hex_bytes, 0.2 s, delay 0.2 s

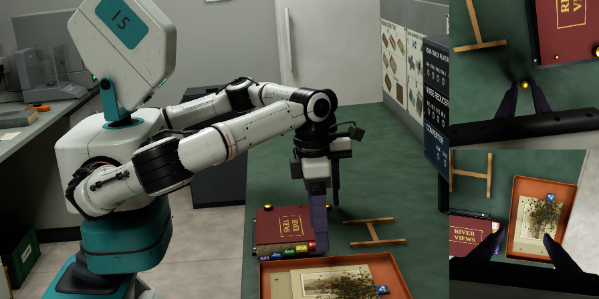R 130 506 1037, 0 100 0, -5 0 -100, 96. L 200 585 1380, 0 100 0, -100 0 5, 31. Camera 608, -3 29 96, 99 11 0

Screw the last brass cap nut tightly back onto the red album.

8008008008008008004047FD7FA806800800800FFF
